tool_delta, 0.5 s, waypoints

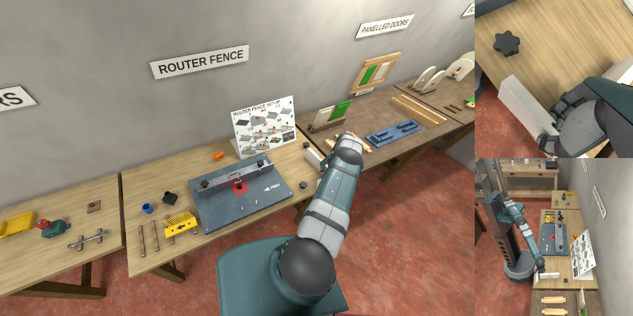R 513 868 565, 32 78 -54, -50 62 61, 17, tips 16 30 123, 21 63 124, 4 61 124. Base. Camera 925, 0 78 62, 100 0 0

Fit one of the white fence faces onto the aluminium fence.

R501492491500500500484t500510498i499490498m501491498 B500500500
